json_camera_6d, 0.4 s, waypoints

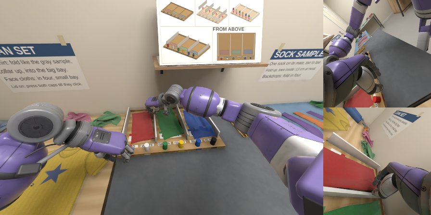R -53 27 644, -3 55 83, -92 -34 19, 9, tips 15 35 125, 24 59 126, 6 59 125, -10 40 66. L -140 167 355, -1 70 72, -99 6 -8, 23, tips 15 -28 124, 23 -66 125, 6 -66 125, -10 -40 66. Base. Head -28 36. Camera 497, 0 -81 -59
{"right": {"position": [-0.053, 0.027, 0.644], "rotation": [-0.386, 0.763, -0.518, -0.922, -0.338, 0.189], "gripper": 0.009, "thumb": [0.015, 0.035, 0.125], "index": [0.024, 0.059, 0.126], "middle": [0.006, 0.059, 0.125], "ring": [-0.010, 0.040, 0.066]}, "left": {"position": [-0.140, 0.167, 0.355], "rotation": [0.104, 0.714, -0.693, -0.995, 0.065, -0.082], "gripper": 0.023, "thumb": [0.015, -0.028, 0.124], "index": [0.023, -0.066, 0.125], "middle": [0.006, -0.066, 0.125], "ring": [-0.010, -0.040, 0.066]}, "base": [0.000, 0.000, 0.000], "head": [-0.487, 0.630]}

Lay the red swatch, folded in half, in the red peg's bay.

{"right": {"position": [0.022, 0.057, 0.617], "rotation": [-0.731, 0.493, -0.472, -0.682, -0.528, 0.506], "gripper": 0.010, "thumb": [0.015, 0.035, 0.125], "index": [0.024, 0.060, 0.126], "middle": [0.006, 0.059, 0.125], "ring": [-0.010, 0.041, 0.065]}, "left": {"position": [-0.140, 0.167, 0.355], "rotation": [0.104, 0.714, -0.693, -0.995, 0.064, -0.083], "gripper": 0.023, "thumb": [0.015, -0.028, 0.124], "index": [0.024, -0.066, 0.126], "middle": [0.007, -0.066, 0.125], "ring": [-0.010, -0.040, 0.066]}, "base": [0.000, 0.000, 0.000], "head": [-0.487, 0.629]}
